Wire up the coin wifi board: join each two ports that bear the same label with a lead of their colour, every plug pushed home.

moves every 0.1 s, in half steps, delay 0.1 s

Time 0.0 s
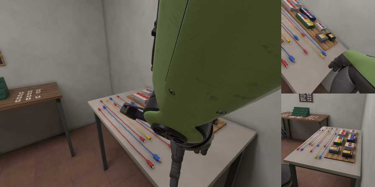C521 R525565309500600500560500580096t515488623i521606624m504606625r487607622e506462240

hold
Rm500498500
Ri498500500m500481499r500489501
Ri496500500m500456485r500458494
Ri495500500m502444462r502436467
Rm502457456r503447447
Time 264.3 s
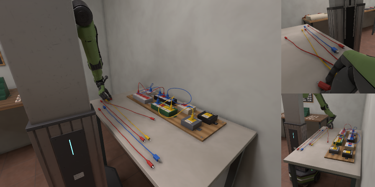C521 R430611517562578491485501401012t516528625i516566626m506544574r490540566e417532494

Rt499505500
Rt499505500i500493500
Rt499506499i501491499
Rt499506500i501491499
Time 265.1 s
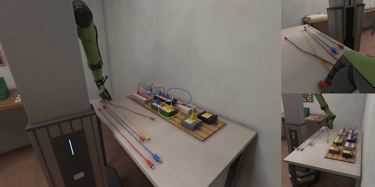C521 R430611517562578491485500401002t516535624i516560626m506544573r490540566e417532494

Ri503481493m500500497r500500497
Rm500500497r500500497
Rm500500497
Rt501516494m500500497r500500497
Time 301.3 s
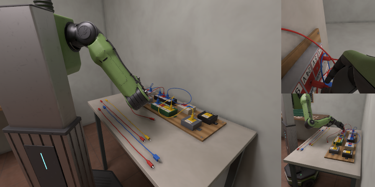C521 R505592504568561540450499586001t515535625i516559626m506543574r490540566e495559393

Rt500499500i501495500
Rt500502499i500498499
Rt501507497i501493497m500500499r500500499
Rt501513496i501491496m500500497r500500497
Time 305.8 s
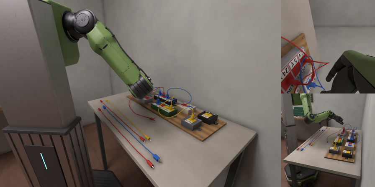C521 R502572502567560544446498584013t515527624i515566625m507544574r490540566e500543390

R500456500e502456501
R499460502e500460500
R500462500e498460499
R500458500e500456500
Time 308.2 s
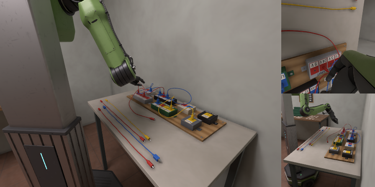C521 R501569479584551520446569549013t515527624i515566625m507544574r490540566e482529389

R519540429434476485500
R521538426432476489500
R523536425433476494500
R524534427433474498500
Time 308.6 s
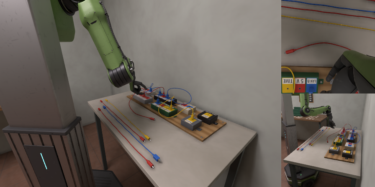C521 R505578464586550511450587500013t515527624i515566625m507544574r490540566e479531391

R523534429433474503500
R523536434433474507500
R521538439434474514500
R518542451436474519500
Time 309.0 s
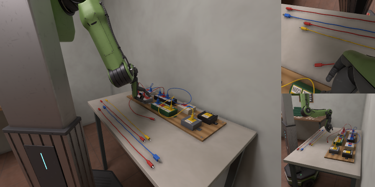C521 R511587447582557501453569445013t515527624i515566625m507544574r490540566e479532394

R517546464439474527500
R513550477442476535500
R510552487447476540500
R508552497452480544500
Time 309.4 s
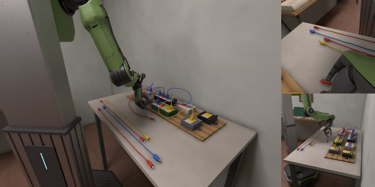C521 R513596441570570489454533417013t515527624i515566625m507544574r490540566e478534401

R504544502459484543500
R500526504476492529500
hold
hold
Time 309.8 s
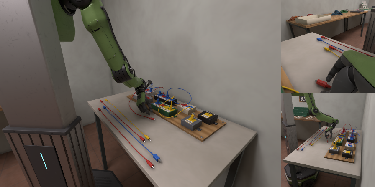C521 R513604441553581476458500409013t515527624i515566625m507544574r490540566e477534417

hold
R503506484501500498500
R508512473499500497500
R510516467499500497500
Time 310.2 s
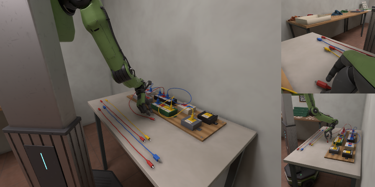C521 R514605438554581476458501409013t515527624i515566625m507544574r490540566e477534416

R507518470499500497500
R504520482
R501520494499500502500
R499516502501500503500
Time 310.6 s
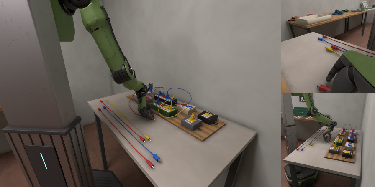C521 R515609433555580476458501409013t515527624i515566625m507544574r490540566e477534413

R499512502
R500508500
R500506500
hold
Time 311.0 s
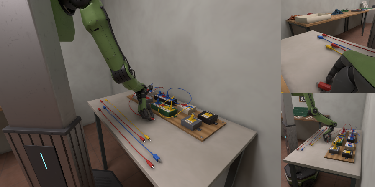C521 R515611434554581476458501409013t516527624i515566625m507544574r490540566e477534415

hold
Rt499503500i500497500
R500504500500500500500t499504500i500496500
hold
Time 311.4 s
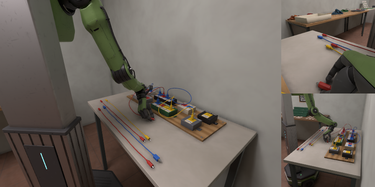C521 R515611434554581476458500409011t516528624i515566625m507544574r490540566e477534415

Rt499504500i500495500
Rt499504500i500494500
Rt499504500
Rt499504500i500492499
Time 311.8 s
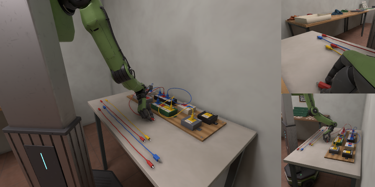C521 R515611433554581475458500409006t515533624i515563626m507544574r490540566e477534415

Rt500504500i501491499
Rt500505500
Rt500504499i501493498
Rt500510496i502488495m500500497r500500497
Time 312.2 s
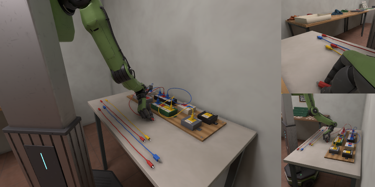C521 R515611434554581475458500409002t516535625i516560627m507544574r490540566e477534415

Rt501516493i503482492
Rt501517494i503482493m500500497r500500497
Rm500500497r500500497
Rm500500497r500500497
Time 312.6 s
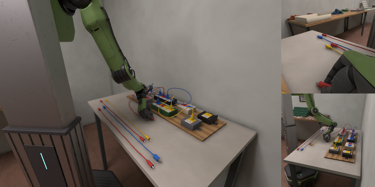C521 R515611434554581476458501409001t516536624i517558626m507544571r490540563e477534415

Rm500500497
Rm500500497r500501497
hold
Rm500500497r500501497
hold
Rm500500497r500501498
hold
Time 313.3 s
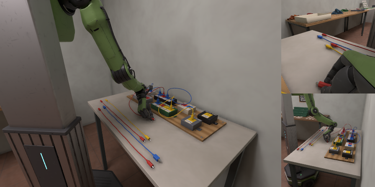C521 R515611434554581476458501409001t516536624i517559626m507544564r490542557e477534415

hold
Rt500512496m500501499r500498500
hold
Rr500498501
Rr500498501
hold
Rt500510497r500498501
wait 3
R503500499t500505498i501491497
Rt500501500i500501500
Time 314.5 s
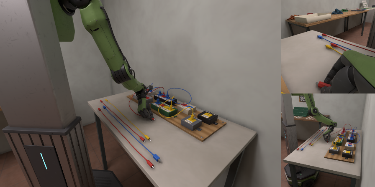C521 R515611434554581476458501409002t516535624i517558626m507545563r490538558e477534415

Rt500499500i500502500
Rt500498500i500503500
Rt500496500i500503500
Rt499491500i499508500m500500502r500501502
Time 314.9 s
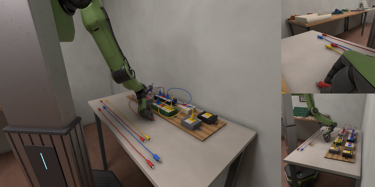C521 R515611434554581476458501409004t517534624i517561626m507545563r490538558e477534415

Rt499488500i499510500m500499506r500501504
R500502500t498488500i498509500m500498508r500502506
Rt498490500i498507500m500499508
R498504499i498505500r500501504
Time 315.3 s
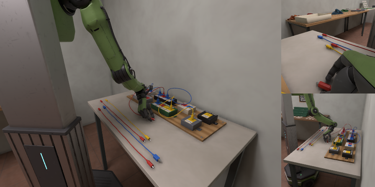C521 R515611434554581476458501409019t516522624i516569625m507543570r490539563e477534415

Ri498505500
Rt499500500i499503500m499500502
Rt500507499i500495499m499500500r500501500
Rt500514498i501488498m500500497r500500497
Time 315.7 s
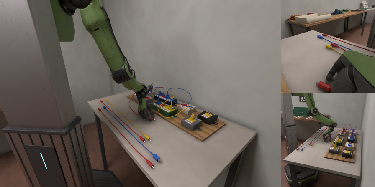C521 R515611434554581476458501409022t516520624i515570625m506543574r490540566e477534415

Rt501517497i502486497m500500498
R500500500t500508499i501493499r500500498
Rt499495501i499507501m500500502r500500501
Rt499487502i498515502m500500502r500500503
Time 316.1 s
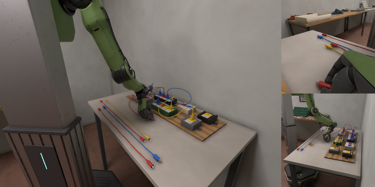C521 R515611434554581476458501409005t516532622i517561623m506543572r490540563e477534415

R500502500t499488502m500500502r500500503
Rt499490501
Rt498493501i499506501m500500501
Rt498493501i499506501
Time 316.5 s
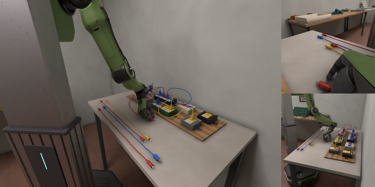C521 R515611434554581476458501409021t516521624i516571625m506543574r490540566e477534415

Ri499506501
Rt498504501i499499501
Rt499506500i500497501
Rt499507499i500496500
Rt499509499i500493499
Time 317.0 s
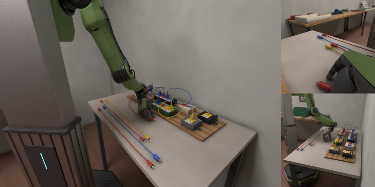C521 R515611434554581476458501409023t516520625i515572626m506543574r490540566e477534415

Ri500493499
Rt499504500
Rt499504500i500495500
Rt499504500i500496500
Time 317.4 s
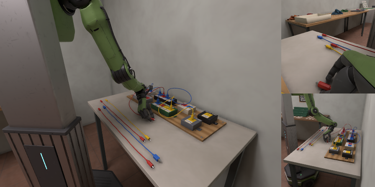C521 R515611434554581476458501409013t516527625i516567625m506543574r490540566e477534415

Rt499505500i500496500
Rt499505500i500495500
Rt499506500i500494500
Rt498506500i500494500
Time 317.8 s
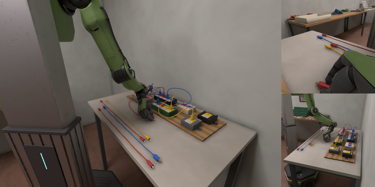C521 R515611434554581475458500409008t517531625i516565626m506543574r490540566e477534415

Rt498506499i500492499
Rt499506499i501491499
Rt499503499i500495499
Rt500509497i501489497m500500499r500500499
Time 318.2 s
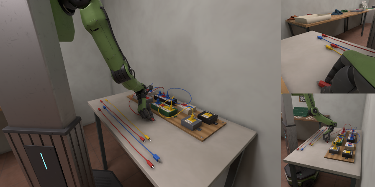C521 R515611433554581475458500409002t516535625i516561627m506543574r490540566e477534415

Rt500515495i502484494m500500497r500500497
Rt501519493i503480492
Rm500500497r500500497
Rt501519493m500500497r500500497
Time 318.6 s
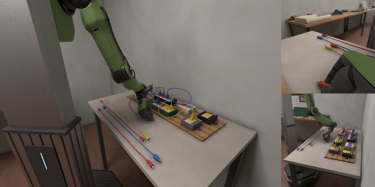C521 R515611433554581475458500409000t516537624i516560626m506544571r490540563e477534415

Rm500500497
Rm500500497r500500497
R501504503
Rm500500497r500501497
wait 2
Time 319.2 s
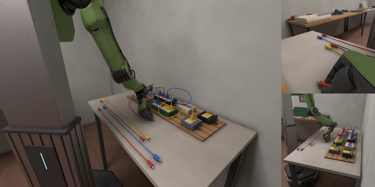C521 R515611433554581475458500409000t516537624i516560626m506544567r490541559e477534415

Ri502485495m500500498r500498500
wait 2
Rr500498500
Ri503484495
Rt501517494i502489497
hold
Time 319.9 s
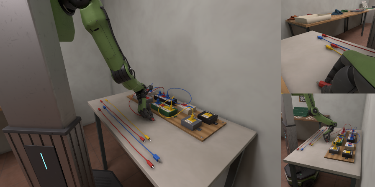C521 R515611434554581475458500409000t516538624i516560626m507544565r490538558e477534415

hold
hold
R501496498
R501486498502500496500
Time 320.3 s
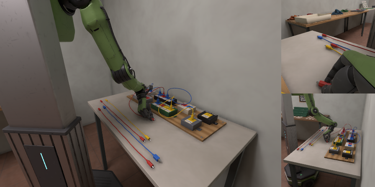C521 R515611434554581475458500409000t516539624i516561627m507544565r490538558e477534415

R499474497515502482500
R495464496533504471500
R494456493545506463500i502486496
R500450496555508461500
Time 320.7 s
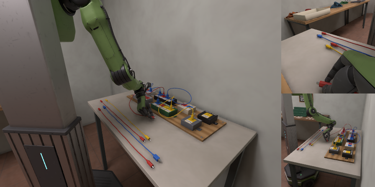C521 R515606434563576484458515411000t515540624i516562627m507544565r490538558e477534405

R511444500563510463500t503514495i502487496
R519440506566510466500i501488497
R529436513567512469500
R540434518569514474500
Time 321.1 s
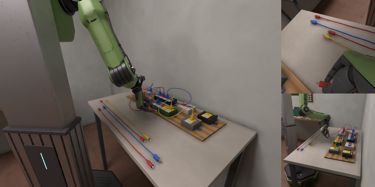C521 R518592435582556511464567435000t515540624i516563627m507544564r490538558e485525380

R555438525570516477500
R571442532570518481500
R588452544571518488500
R599464552570520497500
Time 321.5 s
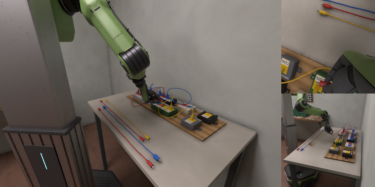C521 R531578441592532523471594482000t515541624i515564627m507544564r490538558e503507374

R607476555566522506500
R611486555562522513500
R607496551558520522500
R600504545557520530500
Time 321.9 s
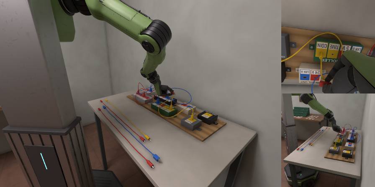C521 R554574453594527523467589531000t515541624i515564627m507544564r490538558e518491382

R585514534554520536500
R571522523551518538500
R552530511549514542500
R536536503547512541500
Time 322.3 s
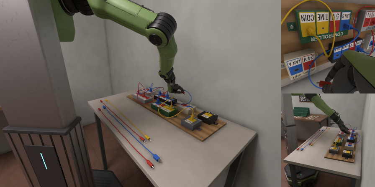C521 R569577459589540523455565562000t515541624i515564627m507544564r490538558e520490385

R521540498547512541500
R509544495548512539500
R502546496548512535500
R498542499543512526500
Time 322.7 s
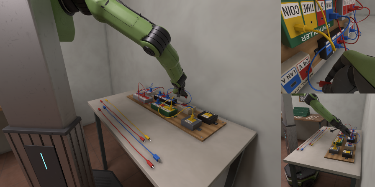C521 R574587459575557533449519584000t515541624i515564627m507544564r490538558e512505389

R496526500526508514500
hold
hold
hold
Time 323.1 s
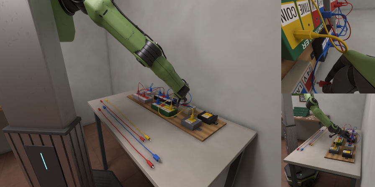C521 R574591460571558539452500588000t515541624i515564627m507544564r490538558e508511394

R500502489503502503500
R499506484505504509500
R497512488504506506500
R498514495
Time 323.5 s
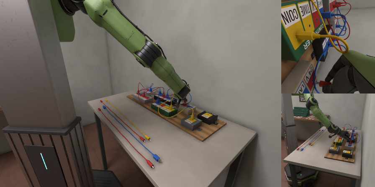C521 R574592457570560539453497588000t515541624i515564627m507544564r490538558e508512394

R498512499500504500500
R499508502500504500500
R499504508
R498500514500502500500
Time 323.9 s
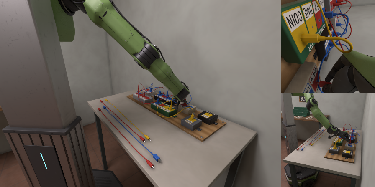C521 R573595457571560537456496590000t515541624i515564627m507544564r490538558e506513396

R498500519500502500500
R498500519500502500500
R496500518500502500500
R497498516500502500500
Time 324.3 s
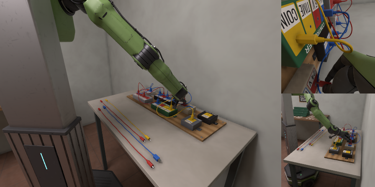C521 R573595461571560536458496590000t515541624i515564627m507544564r490538558e506514397

R499498502500500500500
R501498487500498500500
R504496477500496500500
R503496479500496500500
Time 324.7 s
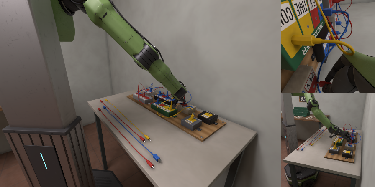C521 R573595461571560536457496590000t515541624i515564627m507544564r490538558e506514396

hold
R500500496
hold
hold
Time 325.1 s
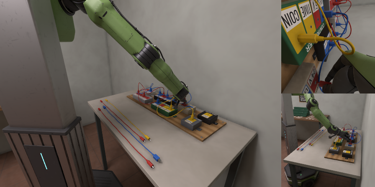C521 R573594458571560537456496590000t515541624i515564627m507544564r490538558e507513395

hold
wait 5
R499500502
R499504502501502498500
R499506502
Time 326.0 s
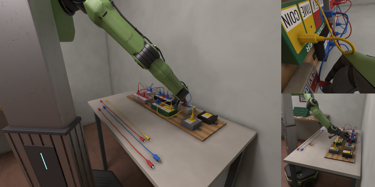C521 R573594458571560537456496590000t515541624i515564627m507544564r490538558e506513396

R499506502500502500500
R499504502500502500500
R500504500500502500500
R501506498500502500500
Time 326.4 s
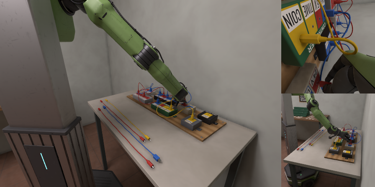C521 R573595459572560536457496590000t514541624i515564627m507544564r490538558e506514397

R502508496500502500500
R500508496500502500500
R499508497
hold
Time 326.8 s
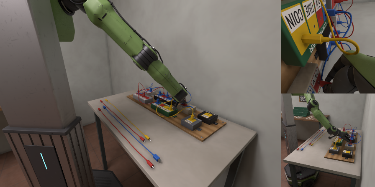C521 R573596458572559536458496591000t514541623i515564627m507544564r490538558e505515398

hold
hold
R501502498t502506498i501493499
R500498500500498500500t500499500i500499500
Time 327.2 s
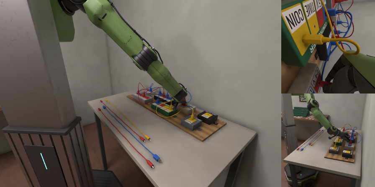C521 R573596459572559536458496591000t514542623i515564627m507544564r490538558e505515398

Rt500498500i500501500
R500498500t500497500i500502499
R503488503497500503500t500496500i500504499
R503478508494500504500t500492500i499505498m500500502r500501502
